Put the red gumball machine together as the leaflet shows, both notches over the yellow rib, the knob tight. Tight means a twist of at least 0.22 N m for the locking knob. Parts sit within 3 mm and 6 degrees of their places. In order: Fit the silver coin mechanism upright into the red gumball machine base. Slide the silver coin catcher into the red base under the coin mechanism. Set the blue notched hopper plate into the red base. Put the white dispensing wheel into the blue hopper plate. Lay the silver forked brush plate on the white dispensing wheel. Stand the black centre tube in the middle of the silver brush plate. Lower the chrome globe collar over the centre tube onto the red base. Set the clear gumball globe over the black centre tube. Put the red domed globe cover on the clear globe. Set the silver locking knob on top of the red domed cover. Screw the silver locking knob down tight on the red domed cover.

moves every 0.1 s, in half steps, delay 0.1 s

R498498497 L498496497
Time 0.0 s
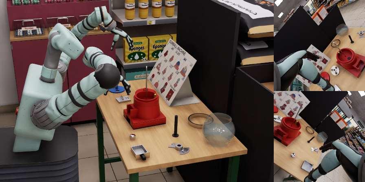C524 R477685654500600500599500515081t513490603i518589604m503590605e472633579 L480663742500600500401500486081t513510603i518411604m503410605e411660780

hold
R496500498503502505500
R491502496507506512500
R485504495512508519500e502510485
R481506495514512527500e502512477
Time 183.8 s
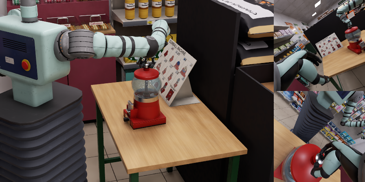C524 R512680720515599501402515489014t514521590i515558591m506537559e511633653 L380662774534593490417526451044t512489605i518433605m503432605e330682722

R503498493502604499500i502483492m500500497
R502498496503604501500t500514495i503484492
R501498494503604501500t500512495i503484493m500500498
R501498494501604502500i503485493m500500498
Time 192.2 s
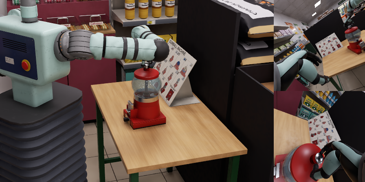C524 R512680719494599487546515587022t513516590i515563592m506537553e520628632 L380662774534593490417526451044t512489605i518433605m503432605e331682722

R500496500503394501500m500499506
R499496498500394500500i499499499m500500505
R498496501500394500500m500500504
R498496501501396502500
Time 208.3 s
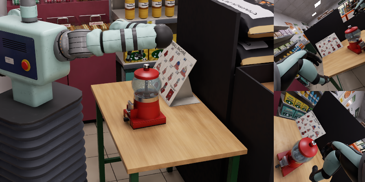C524 R497663697501600500576499565028t513512591i513568591m506536562e522610620 L380662774534593490417526451044t512489605i518433605m503432605e331682722

hold
hold
hold
hold
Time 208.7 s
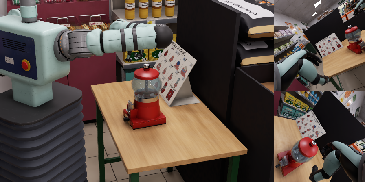C524 R497663697501600500576500565028t513512591i513568591m506536562e522610620 L380662774534593490417526451044t512489605i518433605m503432605e331682722

hold
hold
hold
hold
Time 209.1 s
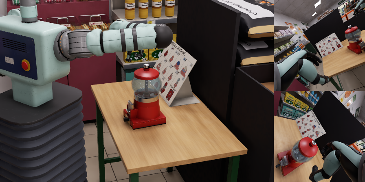C524 R497663697501600500576500565028t513512591i513568591m506536562e522610620 L380662774534593490417526451044t512489605i518433605m503432605e331682722

done
